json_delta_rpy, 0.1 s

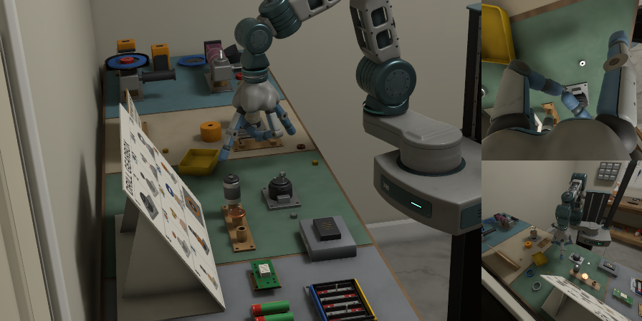R 398 -214 91, 1 0 -100, -21 98 0, 4, tips 0 -12 127, 107 0 152, 0 12 127, -106 0 152. Base. Camera 1201 1320 838, -40 -82 -41, -88 46 -6

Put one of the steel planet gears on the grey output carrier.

{"arm": {"position": {"x": -0.3, "y": 21.4, "z": 5.0}, "rotation": {"roll": 0.0, "pitch": -0.1, "yaw": 3.9}, "grip": 0.00}}
